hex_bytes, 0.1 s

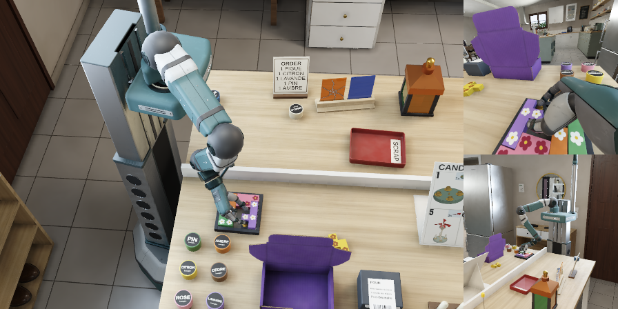R -45 1531 854, 70 70 -13, -18 0 -98, 21, tips 15 22 125, 15 72 125, 7 44 67. Base. Camera 2373, -5 81 59, 100 6 0

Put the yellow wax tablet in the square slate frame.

8087FD7F3800800800C4A8008008008008008008007FB821800800800
